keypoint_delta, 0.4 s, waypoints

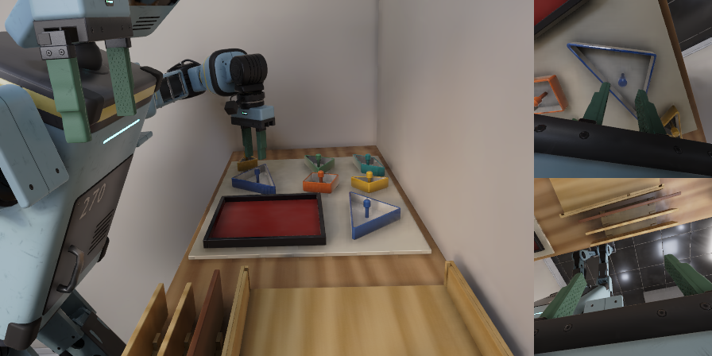R -170 83 472, 0 100 0, -8 0 -100, 110. L -49 321 1148, 1 100 0, -71 1 70, 36. Base. Camera 1315, -2 32 95, 100 6 0

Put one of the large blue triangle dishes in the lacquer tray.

R500500500501501499501500499 L502543499500501501499501500 B500500500
